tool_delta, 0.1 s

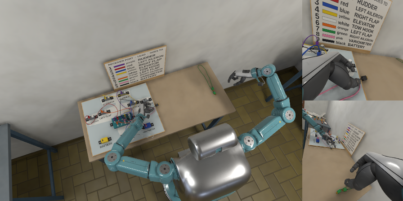R 525 1114 658, -28 95 -14, -85 -18 50, 15, tips 15 26 124, 15 68 126, 7 44 74. L -24 1312 573, 72 57 40, 49 0 -87, 15, tips 15 -26 124, 15 -68 125, 6 -44 74. Base. Camera 1356, -2 90 43, 100 2 0

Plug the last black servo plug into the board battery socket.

R500500500500500500501t500499501i500500500m500500500 L504500511507491504499t500500500i500500500m500500500
